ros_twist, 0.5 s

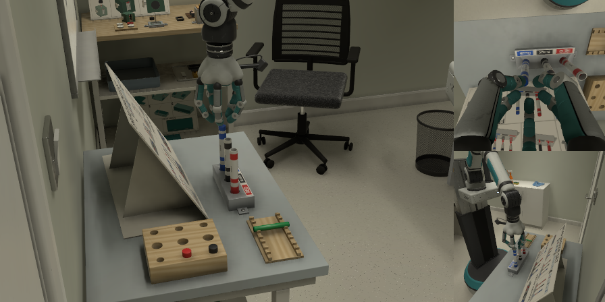R 656 -154 181, 1 0 -100, 61 79 1, 30, tips 0 -23 146, 21 -7 146, 13 19 147, -13 18 146, -21 -7 147. Base. Camera 490 1110 714, 11 -89 -44, -99 -11 -3

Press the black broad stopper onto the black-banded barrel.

twist: {linear: {x: -0.017, y: 0.220, z: -0.005}, angular: {x: -0.01, y: 0.00, z: 0.16}}
gripper: {position: 0.030}
thumb: {thumb_x: 0.000, thumb_y: 0.000, thumb_z: 0.000}
index: {index_x: 0.000, index_y: 0.000, index_z: 0.000}
middle: {middle_x: 0.000, middle_y: 0.000, middle_z: 0.000}
ring: {ring_x: 0.000, ring_y: 0.000, ring_z: 0.000}
little: {little_x: 0.000, little_y: 0.000, little_z: 0.000}
cmd_vel: {linear: {x: 0.000, y: 0.000}, angular: {z: 0.000}}
